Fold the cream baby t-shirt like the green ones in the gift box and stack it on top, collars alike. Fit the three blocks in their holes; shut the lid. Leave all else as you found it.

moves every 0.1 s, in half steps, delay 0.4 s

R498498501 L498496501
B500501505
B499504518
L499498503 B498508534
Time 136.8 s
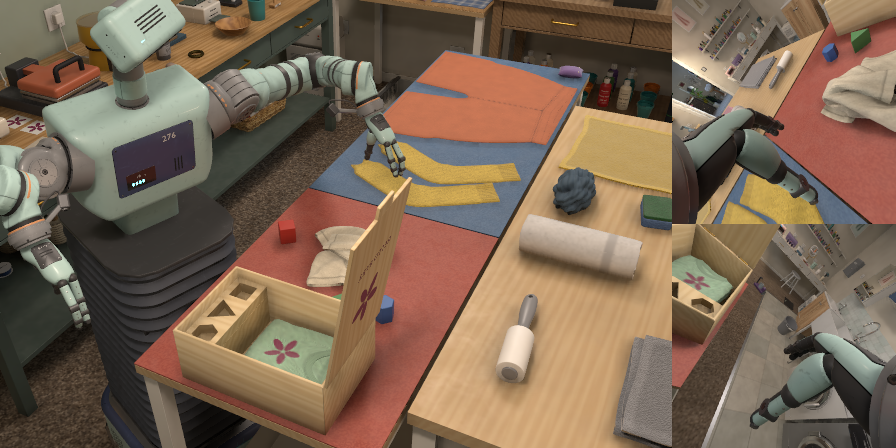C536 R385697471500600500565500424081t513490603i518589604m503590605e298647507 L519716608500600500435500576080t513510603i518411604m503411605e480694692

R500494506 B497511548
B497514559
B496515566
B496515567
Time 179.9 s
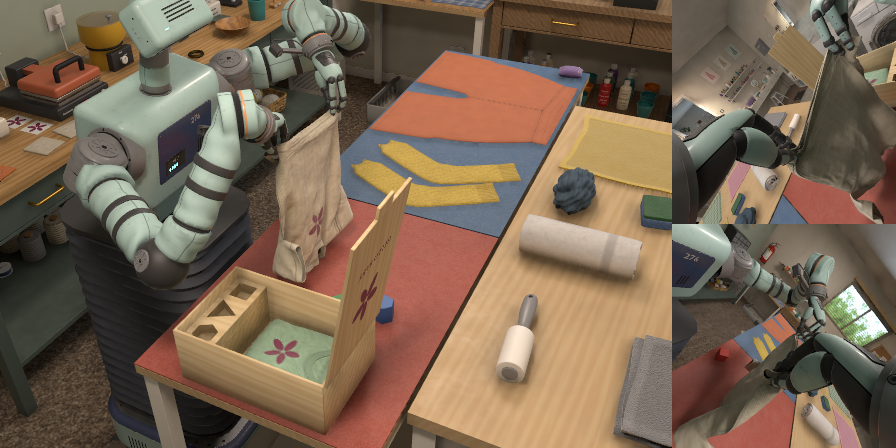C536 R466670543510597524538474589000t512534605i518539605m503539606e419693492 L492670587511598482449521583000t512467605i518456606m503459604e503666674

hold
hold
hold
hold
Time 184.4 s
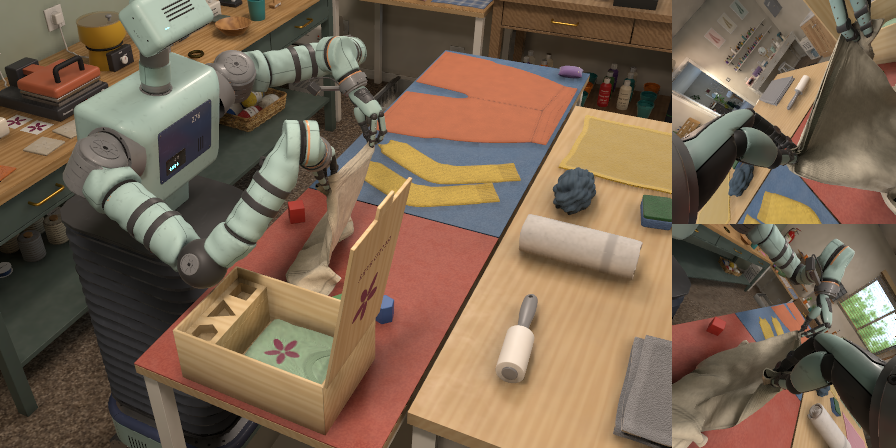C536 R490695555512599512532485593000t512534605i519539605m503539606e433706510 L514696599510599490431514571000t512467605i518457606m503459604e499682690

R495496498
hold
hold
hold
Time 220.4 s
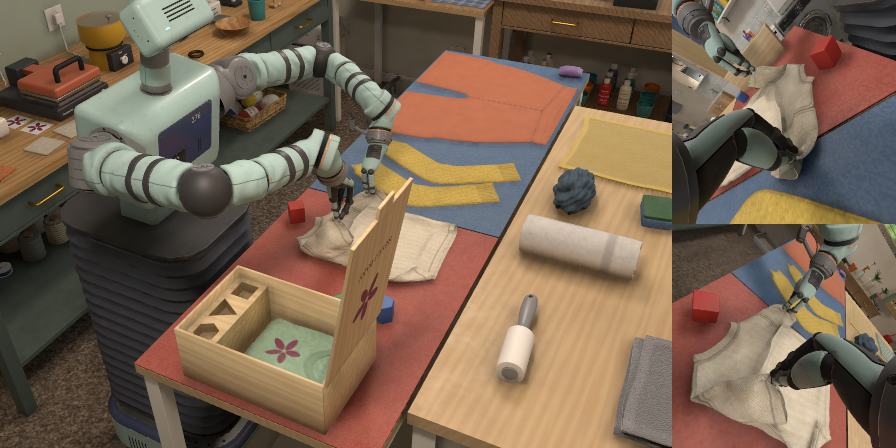C536 R495728579488598484559519578000t512536605i518540605m503539606e440668514 L513745626498600494522506597000t510465604i518461604m503461606e483695712

R508518525491500505500t506537478
R507518521491500505500t506533480
R506518520491500505500
R505518518493500504500
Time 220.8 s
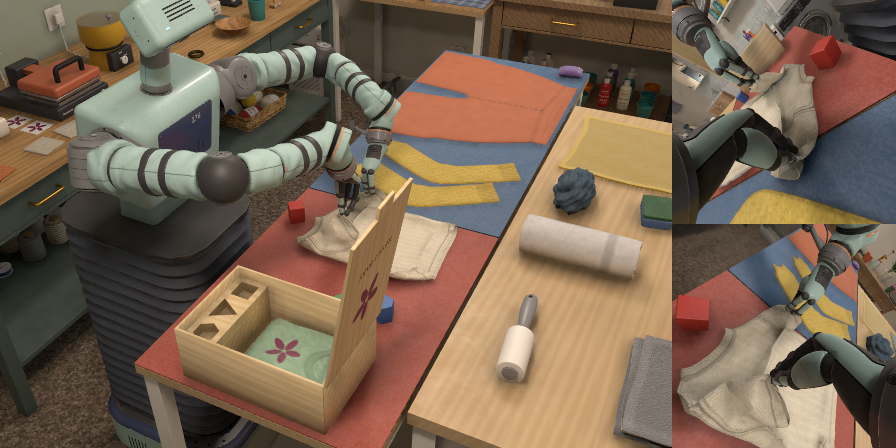C536 R498732586483596478558528577000t512540604i518538604m503539606e446669524 L513745626498600494522506597000t510465604i518461604m503461606e483695712

R503518514494500505500
R501518511494500505500e509510534
R503516510495500503500
R502514508496500502500
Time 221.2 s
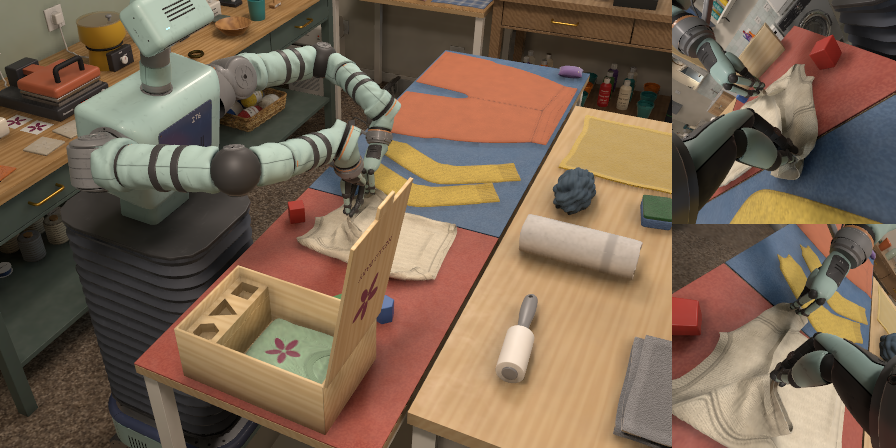C536 R500737591479594471556535575000t511541604i518538604m503539606e449671533 L513745626498600494522506597000t510465604i518461604m503461606e483695712

R500514504496500502500
R499508503
hold
hold
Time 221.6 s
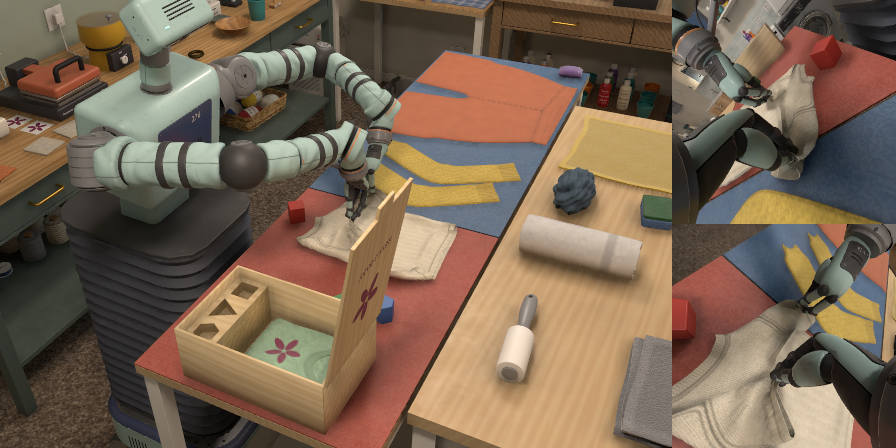C536 R501741593476591468555541573000t511541604i518538604m503539606e451674539 L513745626498600494522507597000t510465604i518461604m503461606e483695712

hold
hold
hold
hold
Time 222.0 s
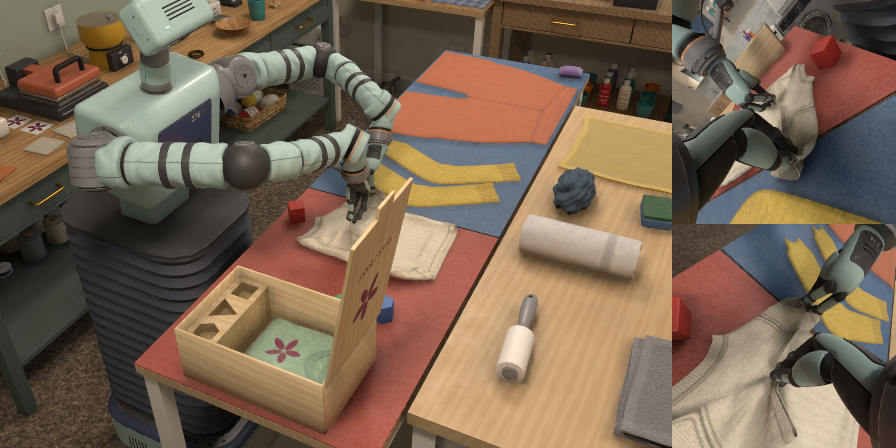C536 R501743594475591466555542573000t511542603i518538604m503539606e451674540 L513745626498600494522506597000t510465604i518461604m503461606e483695712

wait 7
Rt507523485m501495497
hold
Ri497482489
Rt502487505i500507503m499510504
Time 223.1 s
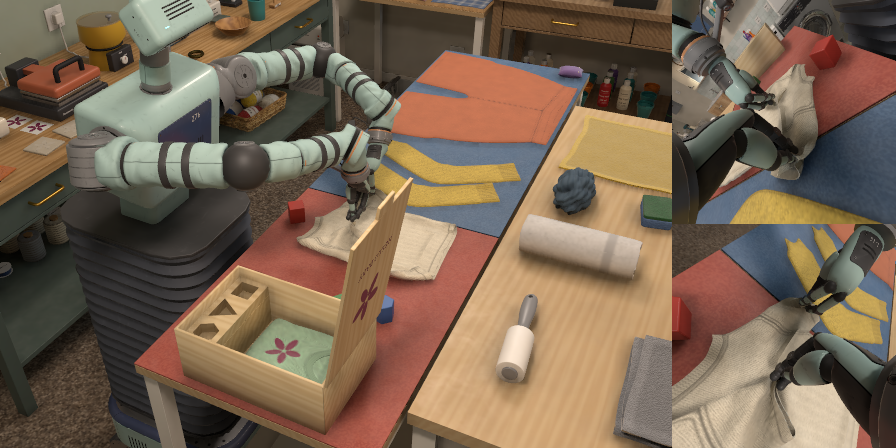C536 R501743594475591466555542573000t510550600i517535603m504532601e451674540 L513745626498600494522506597000t510465604i518461604m503461606e483695712

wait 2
Rt502490503i500501500
Rt501490504i500501499m499509504
Rt501492503i501500499m499509503
Rt501493502i501500499
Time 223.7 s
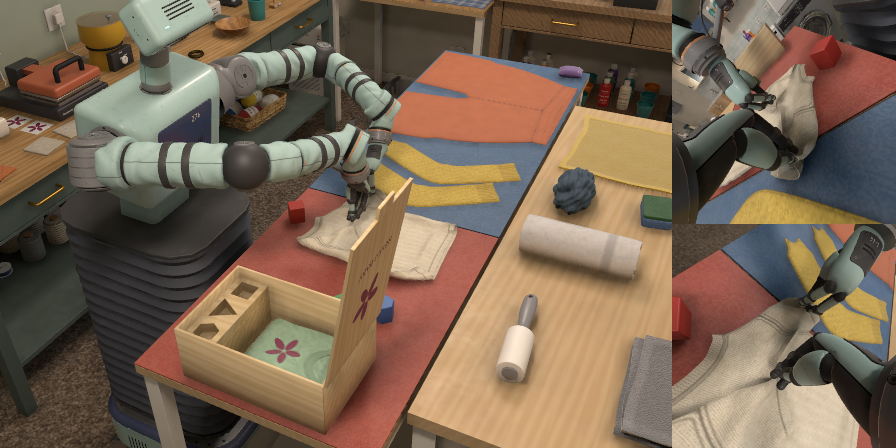C536 R501743594475591466555542573000t511547601i518541605m504533601e451674540 L513745626498600494522506597000t510465604i518461604m503461606e483695712

Rt500489503i501502501m499509504
Rt500492502i501500501m499507503
Rt499493502i501500501m498507504
Rt499493502
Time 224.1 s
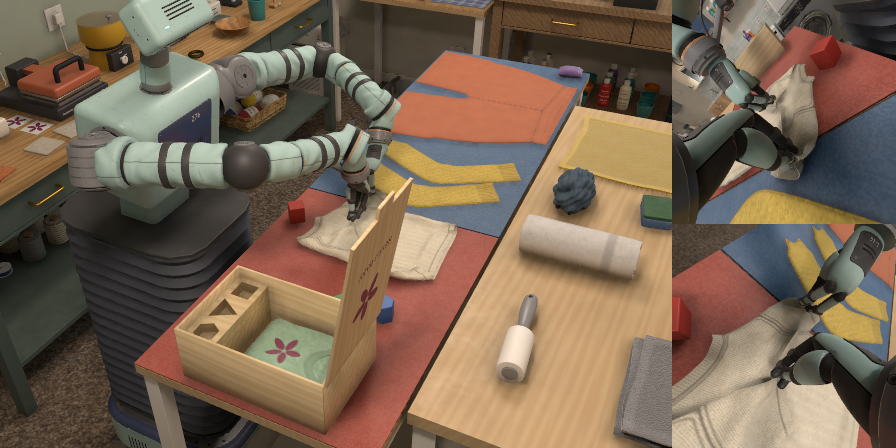C536 R501743594475591466555542573000t511548601i519540604m504535601e451674540 L513745626498600494522506597000t510465604i518461604m503461606e483695712

Rm498507504
Rt498493502i501500500
R496498502502498499500
R494500505504494498500
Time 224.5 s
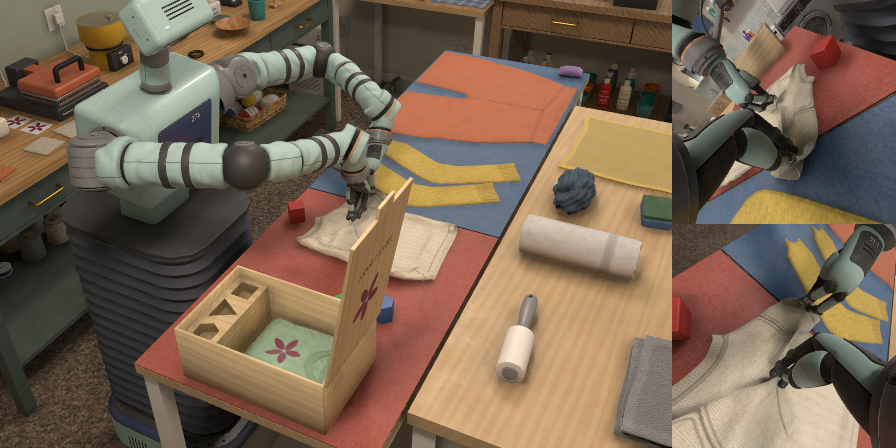C536 R501743594475591466555542573000t512547600i520540605m504535600e451674540 L513745626498600494522506597000t510465604i518461604m503461606e483695712

R490502512504490495500t498492502i501502501m498507504
R490504515506488495500
R491504514509488495500t497493502
R492502511507490496500t497494502i500501500
R493500508505494497500
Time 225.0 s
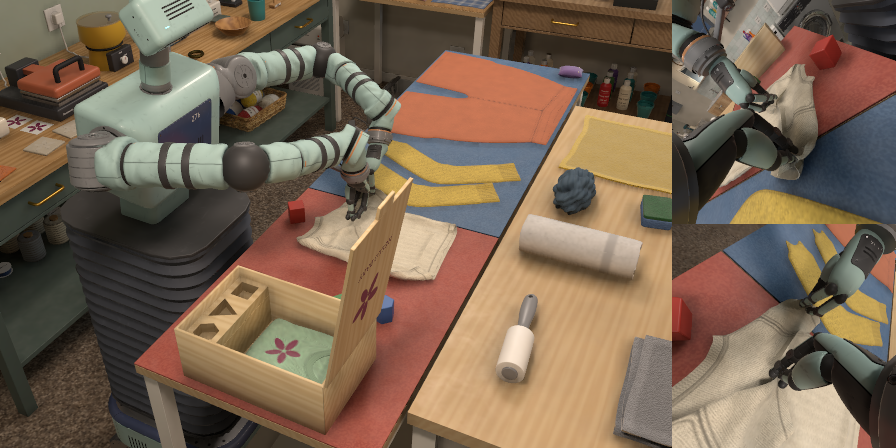C536 R501743595477592467553540575000t512546600i520539604m504535600e451675540 L513745626498600494522506597000t510465604i518461604m503461606e483695712

Ri501501500
hold
hold
Ri502502501
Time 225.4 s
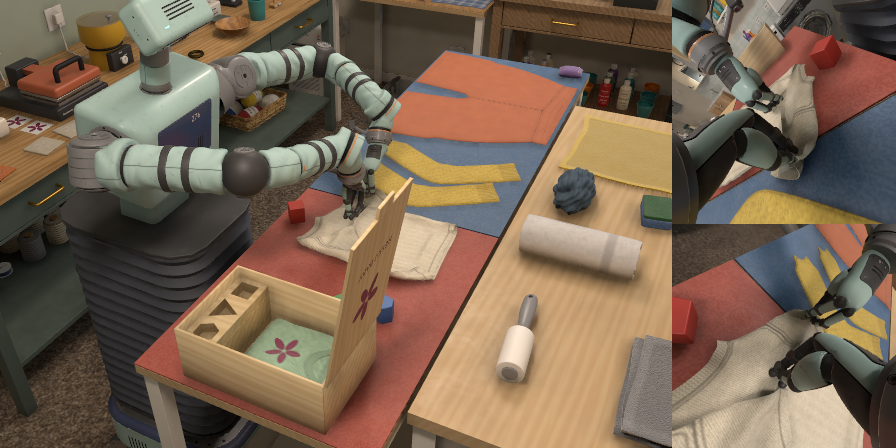C536 R500745598482594470548535581000t512546600i520539604m504535600e451677538 L513745626498600494522506597000t510465604i518461604m503461606e483695712

Rt496488503i501506502m498512505
Rt496478504i501515504m498520505
Rt496472503i501519502m498521503
Ri500517501m499518501
Rt500487500i499512500m501511500
Ri498505499
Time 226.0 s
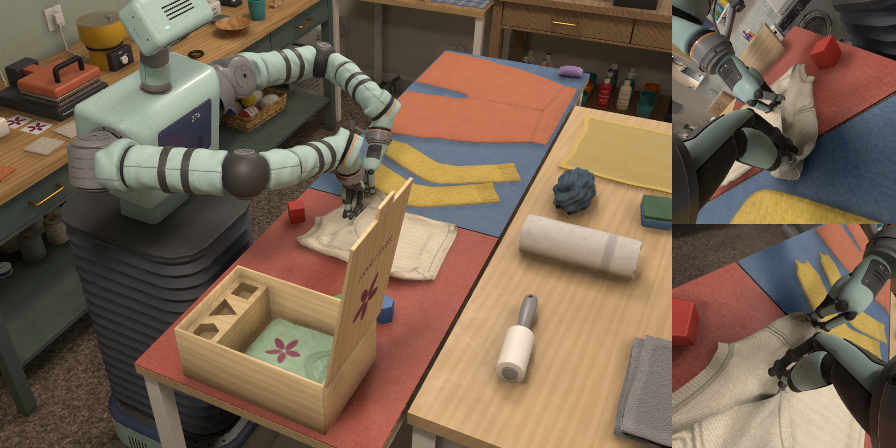C536 R500745598483594471547534581000t512544600i522542605m503538602e451678538 L513745626498600494522506597000t510465604i518461604m503461606e483695712

Rt502498501i497501499
hold
Rt502500501i498500499
hold
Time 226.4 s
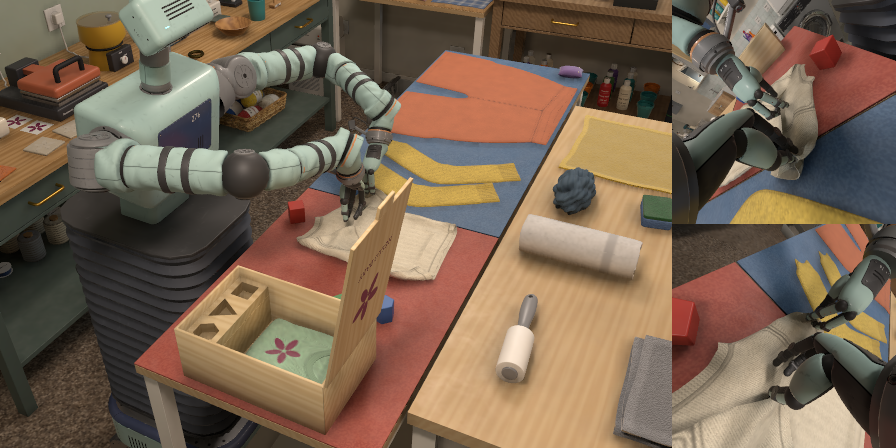C536 R500745598483594471547534581029t509519603i522561607m502560604e451678538 L513745626498600494522506597000t510465604i518461604m503461606e483695712

hold
Rm501499501
hold
Rt501501501i499500500
R497496499
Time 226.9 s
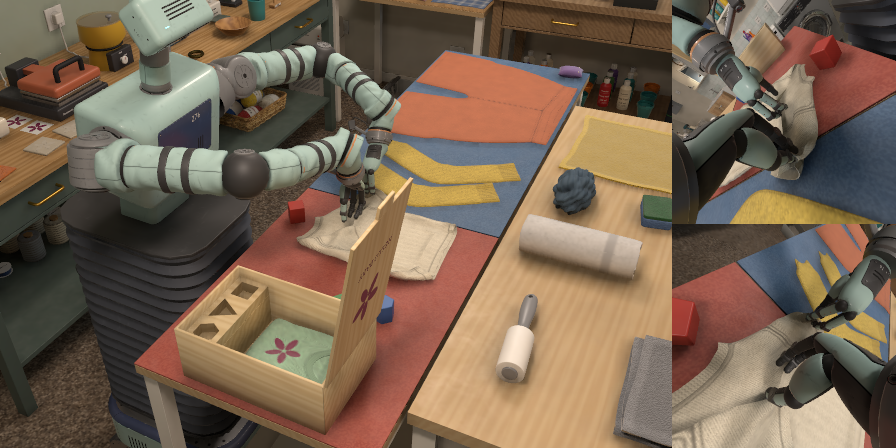C536 R500745598483594471547534581031t511517604i519561606m503561605e451678538 L513745626498600494522506597000t510465604i518461604m503461606e483695712

R499486503
R500478504t501500500
R498472505
R500470504
R500470504
R499470503
R498472496501500497500
